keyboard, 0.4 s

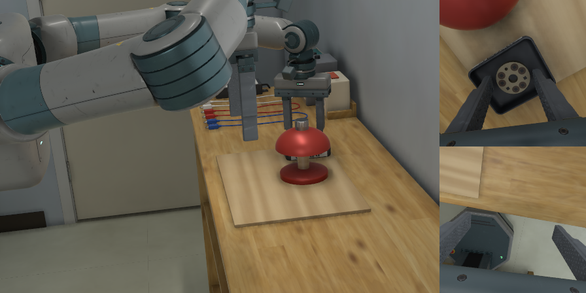R 8 402 1212, 0 100 0, 14 0 -99, 128. L 158 623 1687, 0 100 0, -95 0 31, 63. Camera 1423, -3 35 94, 100 8 0

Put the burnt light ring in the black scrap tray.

L> a8 r74 s1 z19
